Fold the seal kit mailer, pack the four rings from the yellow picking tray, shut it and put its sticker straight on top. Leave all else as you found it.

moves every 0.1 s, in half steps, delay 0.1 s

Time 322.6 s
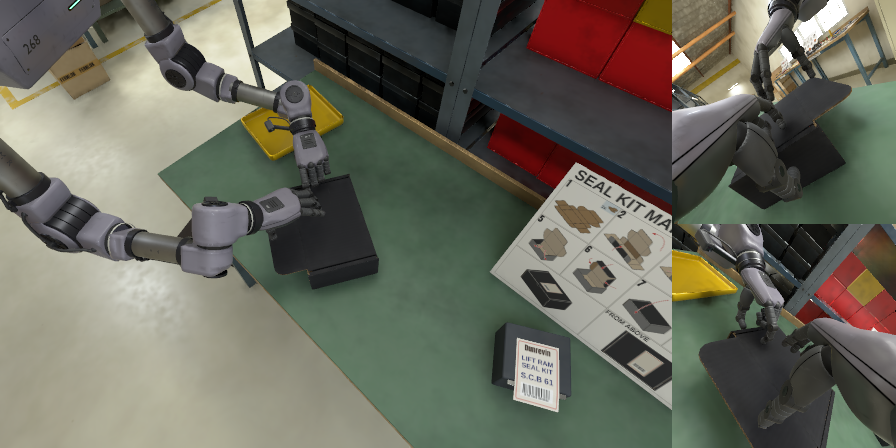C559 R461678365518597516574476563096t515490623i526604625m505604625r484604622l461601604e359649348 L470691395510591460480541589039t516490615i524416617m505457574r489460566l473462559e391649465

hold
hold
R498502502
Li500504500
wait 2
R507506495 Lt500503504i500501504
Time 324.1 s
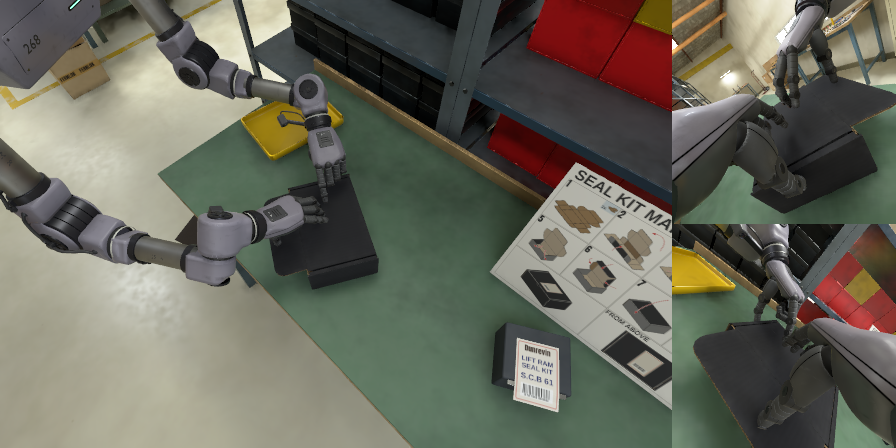C559 R463683364521596518574473562096t515489623i526604625m505604625r484604622l461601604e359649348 L483686390501596474474526593057t515503624i525405626m505457574r489460566l473462559e408643459

Rt501500500 L573482456527494518500i500499499
Rt501500500 L575482457527494518500
L570486460527496518500
L542500474518498510500
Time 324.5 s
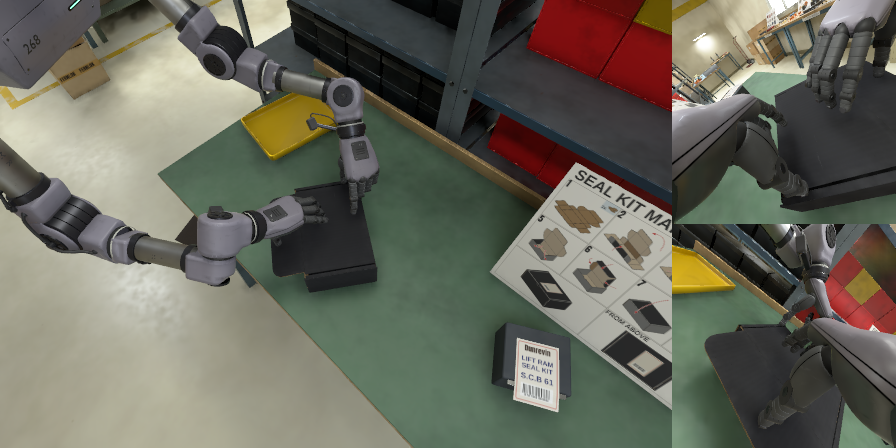C559 R463683364521596518574473562096t515490623i526604625m505604625r484604622l461601604e359649348 L499682381488599494469502595058t515504624i525404626m505457574r489460566l473462559e432625447

R500500500 L511518494506498501500
L493532503
L495528503
L500514502
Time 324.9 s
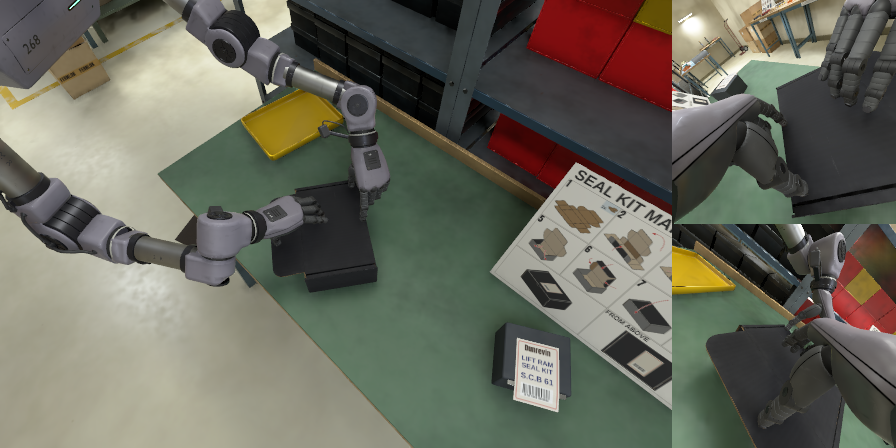C559 R463683364521596518574473562096t515490623i526604625m505604625r484604622l461601604e359649348 L500686381487599496468499595060t516505624i525404626m505457574r489460566l473462559e435620446

hold
Rt500501499 Lt498497500
hold
R498502502t500502500 L495510505t497497500
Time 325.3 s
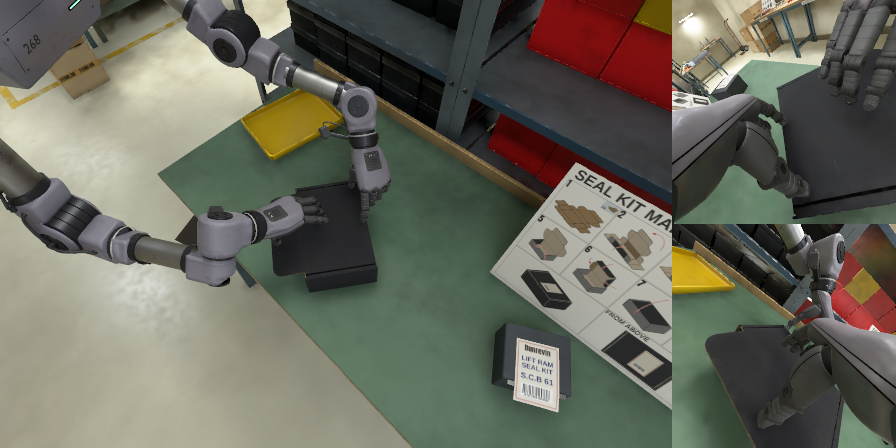C559 R463683364521596518574473562096t515489623i526604625m505604625r484604622l461601604e359649348 L500686381487599496468499595060t517505624i525404625m505457574r489460566l473462559e435621446

R495502505t501505501 L492510507t497496501 B502499500
R492502509t501506502 L487510512 B505497500
R487502514 L483510515t497496501 B507496500
R482500517 L480512518t497496501i500501501 B509495500
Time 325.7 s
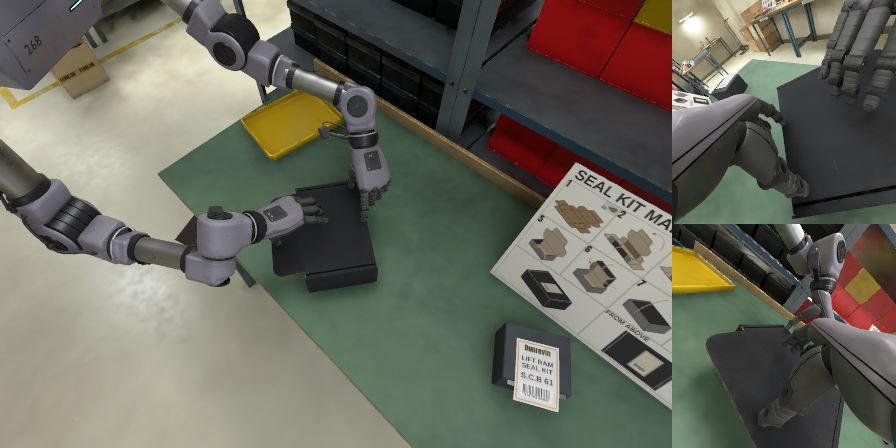C559 R463683364521596518574473562096t516492623i526604625m505604625r484604622l461601604e359649347 L500686381487599496467499595060t516505624i525404625m505457574r489460566l473462559e434624445

R479502520t500502500 L477512522t497496501 B511494500
R482502519 L477512522 B512494500
R482502517 L479512520i500502500 B511494500
R487500514 L482512519t499488501i499510501m500500498r500500499l500500499 B508495500
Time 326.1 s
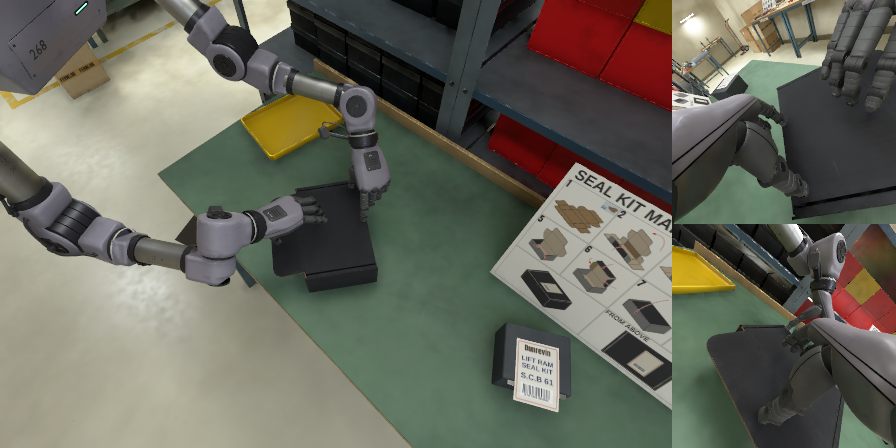C559 R463683364521596518574473562096t516493623i526604625m505604625r484604622l461601604e358650347 L500686380487599496467500595059t516505625i525404626m505457574r489460566l473462559e432630444

R490502508 L487512514t500478502i499520501m500500497r500500497l500500497 B506497500
R495502505t499501501 Lt500470501i498527500m500500497
Rt499502501 Lt501476501i499521500m500500497r500500497
R498502502 L491516504t500485499i500509499m500500497r500500497l500500498
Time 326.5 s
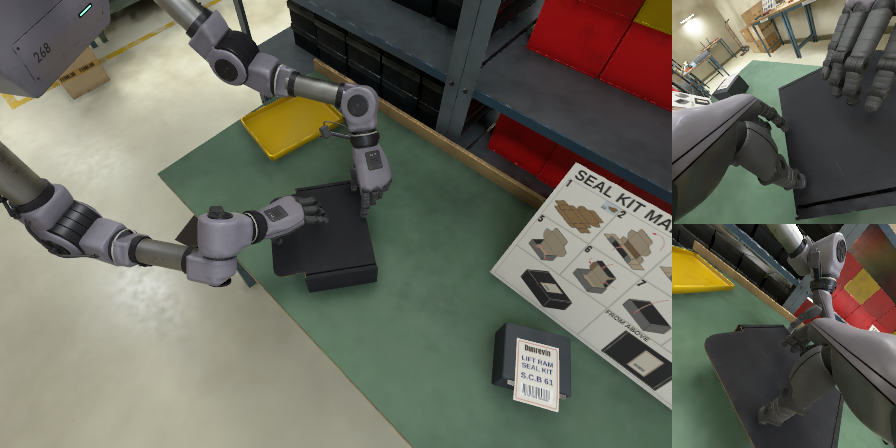C559 R463683364521596518574473562096t516492624i526604625m505604625r484604622l461601604e359650346 L501686381487599496468499595037t516492626i523425627m505457571r489460563l473462556e432631444

Rt499502500 Lt500495499i501494500m500500497l500500498
Rt500501500 Lt499501499i501489500m500500497r500500497l500500498
Lt499503500i501487500m500500497r500499497l500499498
Lt500505500i502485500m500500497l500499498
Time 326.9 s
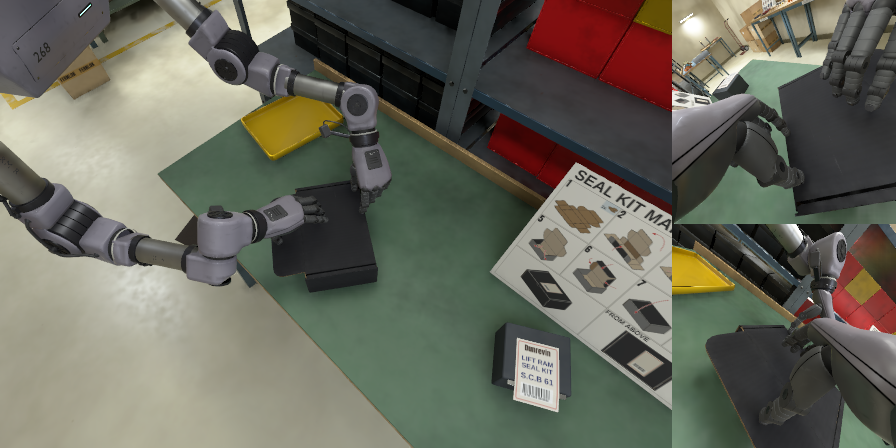C559 R463683364521596518574473562096t515493623i526604625m505604625r484604622l461601604e358650346 L501686381487599496468499595037t515492625i523424626m505457568r489460560l473462554e432631444

Lt500506500i501488500m500499498r500499499
Rt500501500 Lt500505499i500494499m500500506r500501506l500501505
Lt501509499i501494499m500499507r500500507l500500506
L498502502500500500500t501512498i501494499m500500506r500501506l500501505
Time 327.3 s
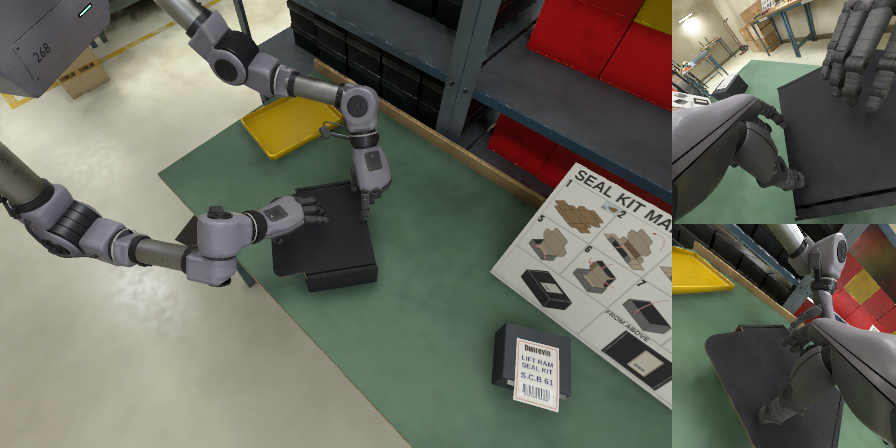C559 R463683364521596518574473562096t516493623i526604625m505604625r484604622l461601604e359650346 L501686380487599497468499595048t514495625i525408626m505456570r489460563l473462557e432631444

Lt501513499m500500504r500500503l500500503
Lt500507499i500498500
Lt500499500r500500501
Rt501500500
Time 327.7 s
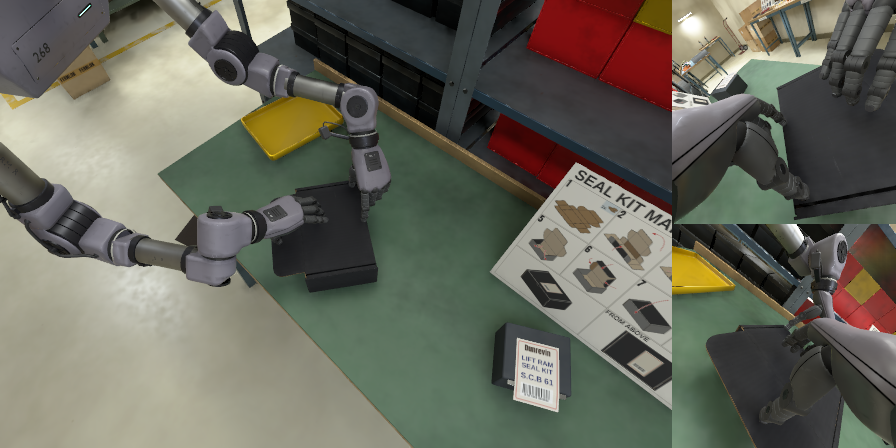C559 R463683364521596518574473562095t515494623i526604625m505604625r484604622l461601604e359650346 L500686380487599497468499595062t515507624i525404626m505456574r489460566l473462560e432631444

L500494498
L503484495500504500500
L507484487500510502500
Rt502500500 L512498480498514502500
L512508480498512502500
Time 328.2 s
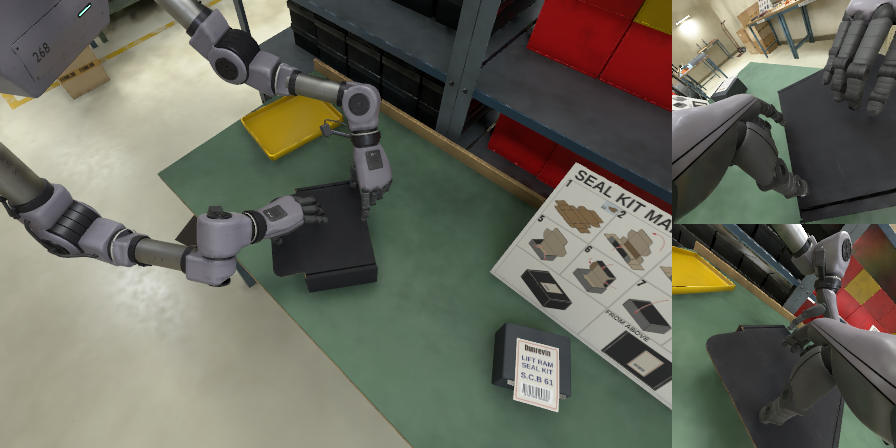C559 R463683364521596518574473562096t515493623i526604625m505604625r484604622l461601604e359650346 L502684378487599497473499596059t516504624i525404626m505456574r489460566l473462560e437627442

L504514491500506500500
L498516500
Rt501501501 L495518503
Rt501502501 L498512502
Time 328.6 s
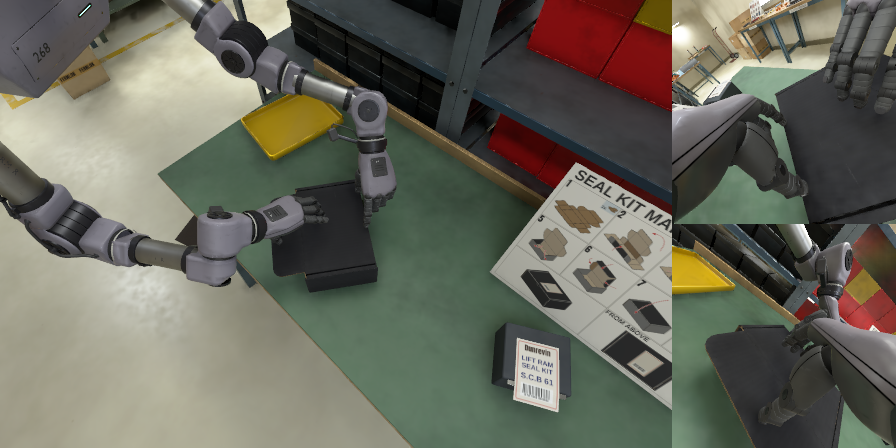C559 R463683364521596518574473562096t516493623i526604625m505604625r484604622l461601604e359650346 L503686377486599497477499597059t516504624i525404626m505456574r489460566l473462560e439624441

Lt499499501
Rt500501500 Lt498498501
hold
L495512505
Lt498497500
